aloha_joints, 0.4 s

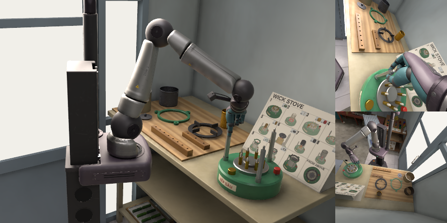R joints -20 20 -46 104 53 76 -117, 461 -14 195, 0 -1 -100, 32 95 -1, 3, tips 14 33 123, 16 59 125, 7 43 71, -10 40 63, -21 39 57. Torso joints 616. Base. Camera -98 -1204 776, 23 90 -37, 97 -22 6
[-0.344, 0.350, -0.804, 1.813, 0.926, 1.319, -2.042, 0.04, 0.014, 0.033, 0.123, 0.016, 0.059, 0.125, 0.007, 0.043, 0.071, -0.010, 0.040, 0.063, -0.021, 0.039, 0.057, 0.616, 0.000, 0.000, 0.000]

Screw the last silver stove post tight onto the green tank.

[-0.648, 0.046, -0.904, 2.086, 0.741, 0.611, -1.165, 0.00, 0.017, 0.044, 0.120, 0.018, 0.046, 0.121, 0.007, 0.043, 0.066, -0.009, 0.040, 0.058, -0.021, 0.039, 0.054, 0.616, 0.000, 0.000, 0.000]
